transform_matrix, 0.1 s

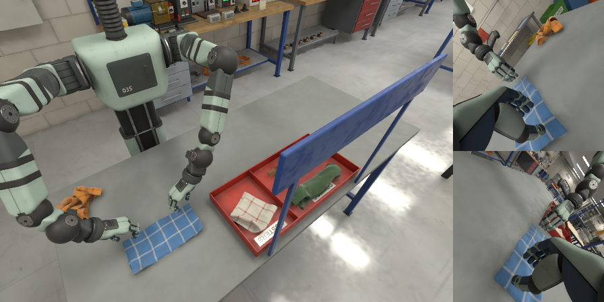R 473 -248 62, 0 -1 -100, 4 100 -1, 34, tips 13 16 104, 18 63 105, 3 63 105, -10 63 102. L 468 -46 63, 0 -1 -100, -6 100 -1, 34, tips 12 -16 105, 18 -63 105, 4 -63 105, -11 -63 102. Base. Camera 922 -155 770, -58 39 -72, 57 82 -1
right matrix: -0.999 0.039 -0.004 0.473 0.039 0.999 -0.010 -0.248 0.004 -0.010 -1.000 0.062; gripper: 0.034; thumb: 0.013 0.016 0.104; index: 0.018 0.063 0.105; middle: 0.003 0.063 0.105; ring: -0.010 0.063 0.102
left matrix: -0.998 -0.063 -0.004 0.468 -0.063 0.998 -0.009 -0.046 0.004 -0.009 -1.000 0.063; gripper: 0.034; thumb: 0.012 -0.016 0.105; index: 0.018 -0.063 0.105; middle: 0.004 -0.063 0.105; ring: -0.011 -0.063 0.102
base: 0.000 0.000 0.000

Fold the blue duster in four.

right matrix: -0.999 0.036 -0.004 0.476 0.036 0.999 -0.009 -0.245 0.004 -0.009 -1.000 0.048; thumb: 0.013 0.015 0.105; index: 0.018 0.063 0.106
left matrix: -0.998 -0.061 0.002 0.469 -0.061 0.998 -0.009 -0.045 -0.001 -0.009 -1.000 0.049; thumb: 0.012 -0.015 0.105; middle: 0.003 -0.063 0.105; ring: -0.010 -0.063 0.102
